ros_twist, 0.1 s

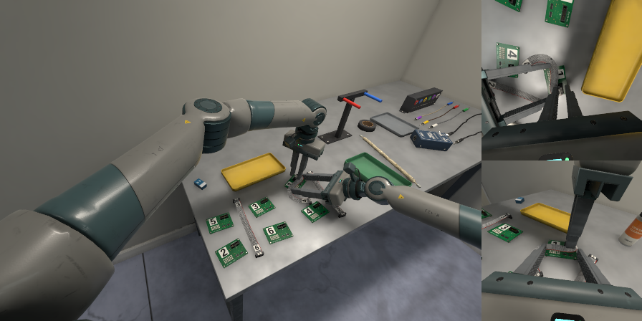R 713 -43 868, 34 80 -49, 92 -39 0, 79. L 744 -21 884, 0 0 -100, 39 92 0, 18. Camera 137 22 1460, 72 21 -66, 28 -96 0

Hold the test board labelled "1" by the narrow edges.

right_twist: {linear: {x: 0.001, y: 0.000, z: 0.009}, angular: {x: 0.00, y: 0.00, z: 0.00}}
right_gripper: {position: 0.090}
left_twist: {linear: {x: 0.001, y: 0.000, z: 0.078}, angular: {x: 0.00, y: 0.00, z: 0.00}}
left_gripper: {position: 0.022}
